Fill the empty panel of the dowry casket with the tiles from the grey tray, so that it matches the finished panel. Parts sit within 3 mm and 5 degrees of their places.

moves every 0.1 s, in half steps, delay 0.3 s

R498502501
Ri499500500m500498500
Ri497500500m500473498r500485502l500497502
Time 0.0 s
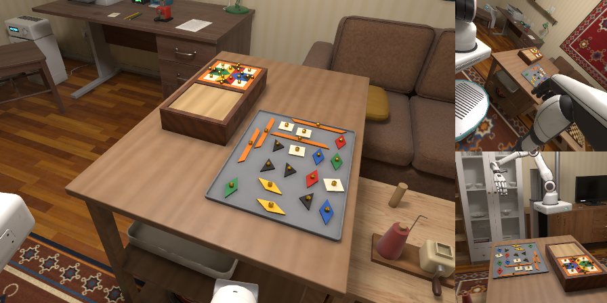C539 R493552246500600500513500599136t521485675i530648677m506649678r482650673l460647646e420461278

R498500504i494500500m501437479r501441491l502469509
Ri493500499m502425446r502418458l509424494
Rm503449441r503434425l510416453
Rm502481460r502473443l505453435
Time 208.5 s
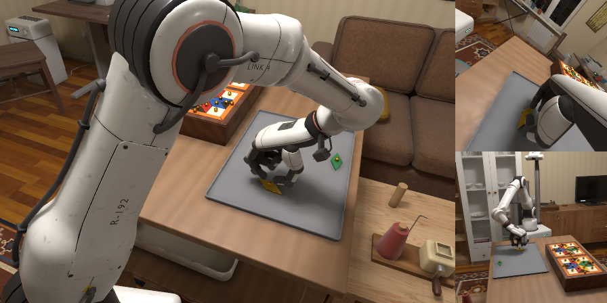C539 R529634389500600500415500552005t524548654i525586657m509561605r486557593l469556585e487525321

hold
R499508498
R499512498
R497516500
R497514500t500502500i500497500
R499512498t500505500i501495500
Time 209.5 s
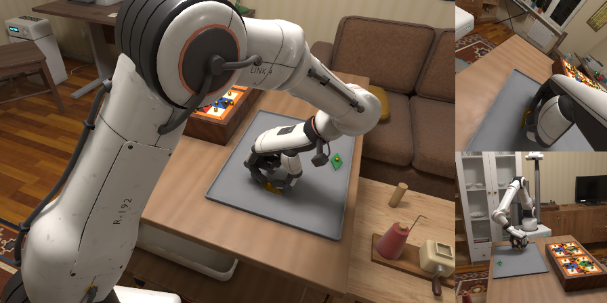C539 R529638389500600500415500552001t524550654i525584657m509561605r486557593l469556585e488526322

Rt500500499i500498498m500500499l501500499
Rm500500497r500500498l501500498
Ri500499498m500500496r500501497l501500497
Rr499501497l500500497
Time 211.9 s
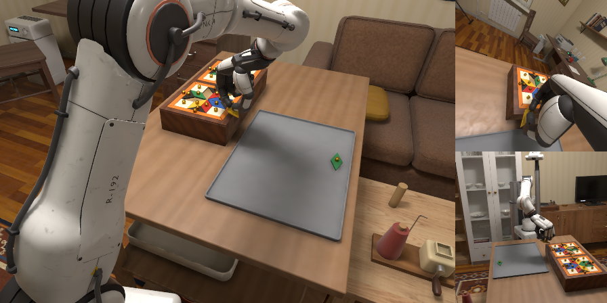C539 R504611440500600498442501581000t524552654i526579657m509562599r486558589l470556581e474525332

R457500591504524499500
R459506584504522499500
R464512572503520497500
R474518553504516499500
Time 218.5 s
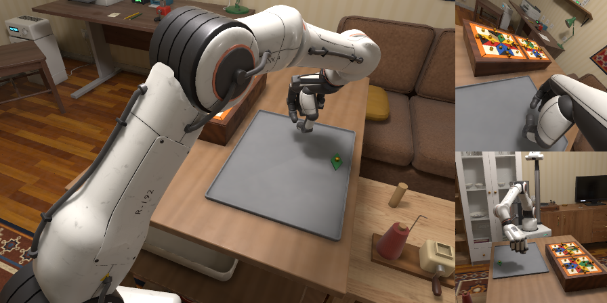C539 R555623432500600498479502598005t524548654i525586657m509562605r486558594l470556584e492535334

R567528449
R555526459
R537522472502500499500
R523520481
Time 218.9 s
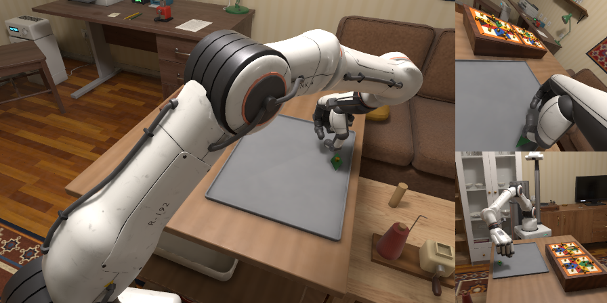C539 R572629420500600499480501598005t524548654i525586657m509562605r486558594l470556584e502540331

R511514488
R502510496
hold
hold
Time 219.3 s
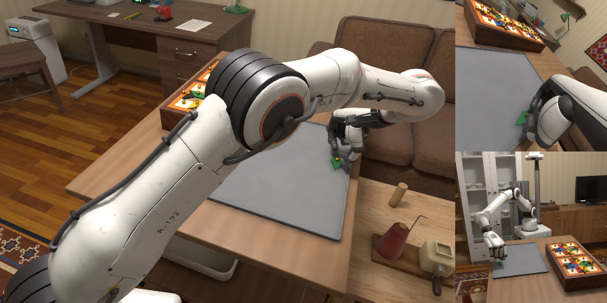C539 R580633414500600500480500598005t524548654i525586657m509562605r486558594l470556584e508545330

hold
R499500498
hold
R497502500
R496508501
R496514501
R497516500
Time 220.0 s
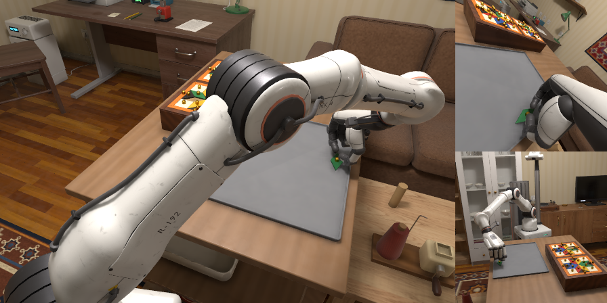C539 R581634414500600500480500598005t524548654i525586657m509562605r486558594l470556584e508545330

R499512498t501505500i501495500
R499508498
Rt500504500i500495500
Rt500503500i500495500
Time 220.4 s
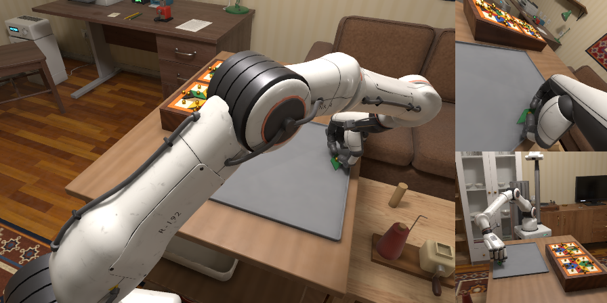C539 R580637415500600500480500598005t524548654i525586657m509562605r486558594l470556584e508546330

Ri501495500
Rt500498500i500499499
Rt500500499i500498498m500500499r500500498l500500499
Rm500500497r500500497l500500498
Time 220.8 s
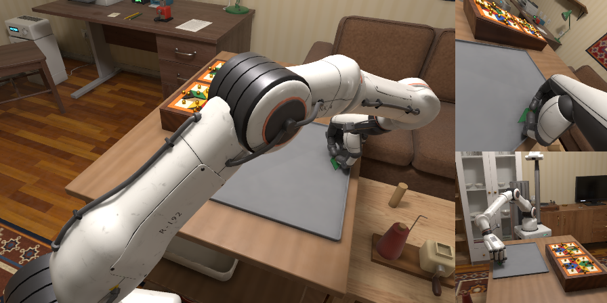C539 R580638415500600500480500598000t524553655i526580657m509562605r486558594l470556584e509546330

Rt500502499i500498499m500500496r500500496l500500497
R497494500
R496480498m500500498l501500498
R485464504r500500499
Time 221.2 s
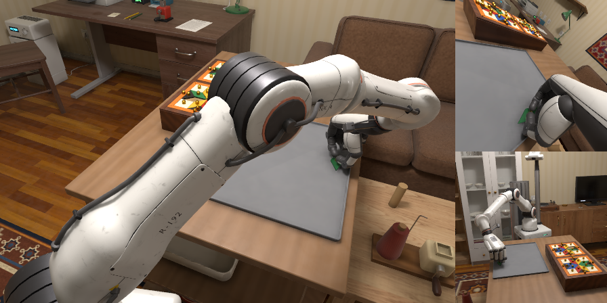C539 R580638415500600500480500598000t524552655i526579657m509562604r486558592l469556583e508546330

R469452513
R448450525500504500500
R427450535500512500500
R414458544500520500500
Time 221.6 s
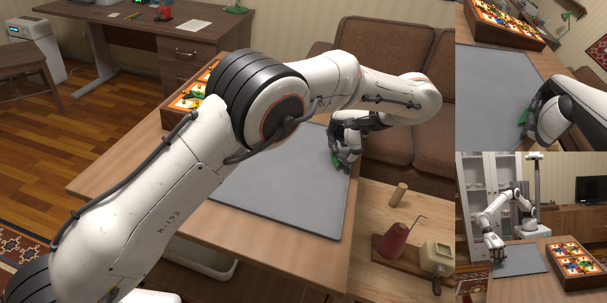C539 R579634415500600500480500598000t524552655i526579657m509562601r486557589l470556581e507544330

R408464546499528498500
R407470544500532500500
R405472546502534499500
R407476544502534499500
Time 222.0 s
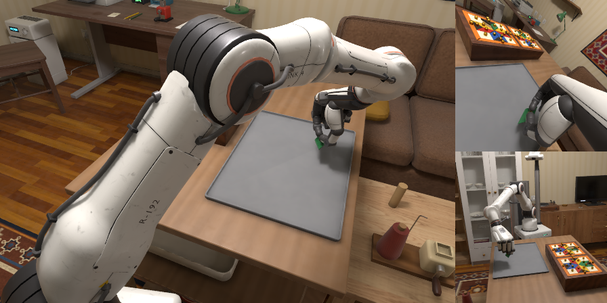C539 R565623422500600500488500599000t524552655i526579657m509562600r486557589l470556580e496534329

R405478546500532500500
R409480545500532500500
R412482545502530499500
R417486541502530499500
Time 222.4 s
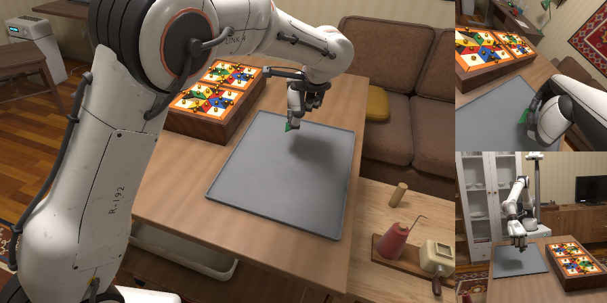C539 R545618432500600500514500599000t524552655i526579657m509562600r486557589l470556580e479524326

R418488540500530500500
R420488538500528500500
R417488541500528500500
R414490541500530500500
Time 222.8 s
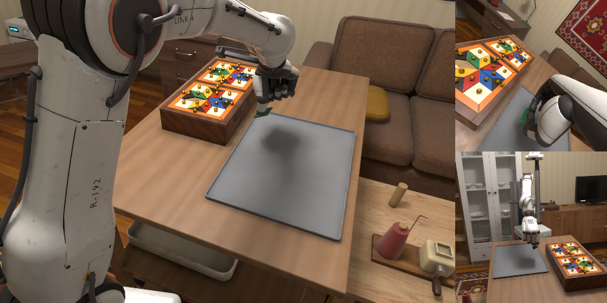C539 R526614441501600500537500593000t524552655i526579657m509562600r486557589l470556580e468519324

R413492542500532500500
R408494546500534500500
R405496548500534500500
R406500547500534500500
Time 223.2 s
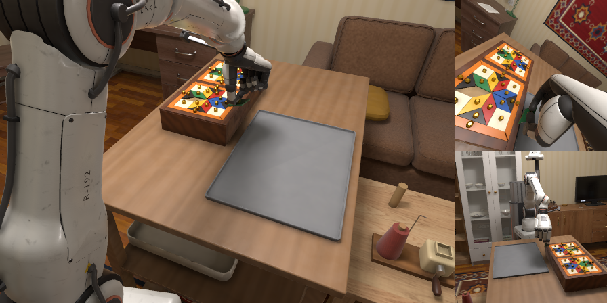C539 R508611450500600500556500583000t524552655i526579657m509562600r486557589l470556580e461519327

R414504541500532500500
R425510535500528500500
R445516525500522500500
R466522515500516500500
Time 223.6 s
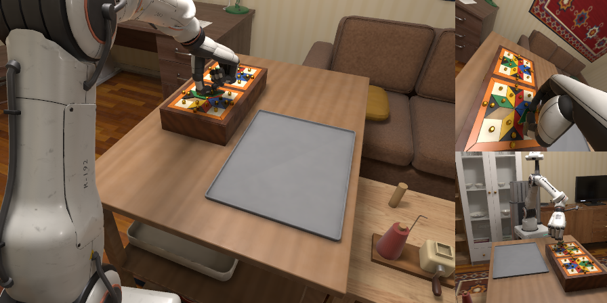C539 R488610460500600500576500565000t524552655i526579657m509562600r486557589l470556580e454522335

R485520507500510500500
R496514501
R500508497500500503500
hold
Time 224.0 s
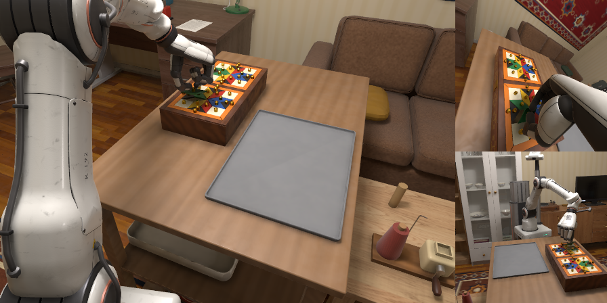C539 R475613466501600500586499551000t524552655i526579657m509562600r486557589l470556580e449528344

hold
R502500499
hold
hold
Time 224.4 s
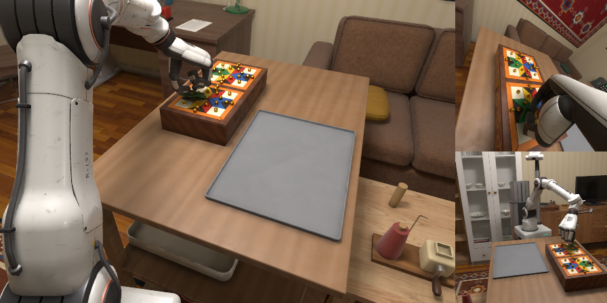C539 R474615466500600500587500549000t524552655i526579657m509562600r486557589l470556580e448529345

R503500497
hold
R502500499
hold
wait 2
